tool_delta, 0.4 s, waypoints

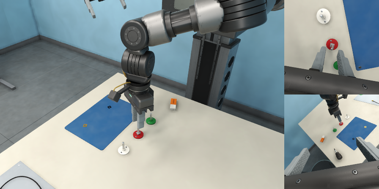R -124 249 856, 39 58 -72, -92 17 -36, 110. L -15 503 524, -2 100 -6, -45 4 89, 27. Camera 567, 0 60 80, 100 0 0

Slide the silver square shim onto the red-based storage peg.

R500500500500500500500 L493498450502533499527
